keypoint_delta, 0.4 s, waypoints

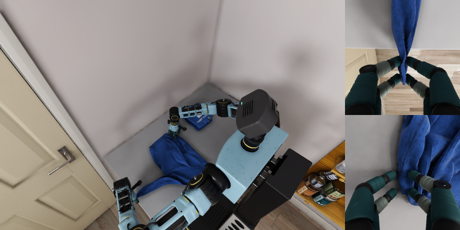R -1 1118 770, 0 100 0, -53 0 -85, 20, tips 18 -18 132, 19 18 131, -19 18 131, -19 -18 131. L -246 1093 312, 0 100 0, 69 1 -72, 1, tips 18 11 129, 19 -7 128, -19 -8 129, -19 8 129. Base. Camera 1146, -1 76 65, 100 2 0

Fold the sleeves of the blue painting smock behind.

R500504499503501504498501497t500500500i500500500m500499500r500500500 L500500500497500503503500497t501482491i500525485m500525484r500475484 B500500500
